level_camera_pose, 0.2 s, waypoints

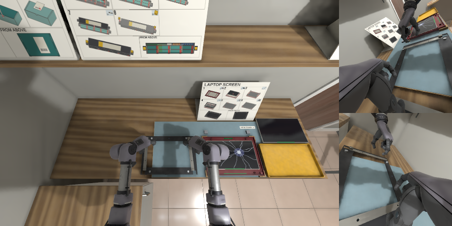R 134 847 164, -10 99 0, -76 -8 64, 39, tips 15 10 116, 24 83 117, 5 43 74, -11 40 66, -27 38 59. L -136 846 164, 10 99 0, -76 8 -64, 38, tips 15 -10 116, 24 -83 117, 5 -43 74, -11 -40 66, -27 -38 59. Base. Head 0 64. Camera 917, 0 90 43, 100 0 0
R534712291490599500424492564039t500500500i500500500m500500500r500500500l500500500 L466712291510599500424508436038t500500500i500500500m500500500r500500500l500500500 B500500500 E500500

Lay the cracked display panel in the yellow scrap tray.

Rm500501499 Lm500499499r500500499 B500478500
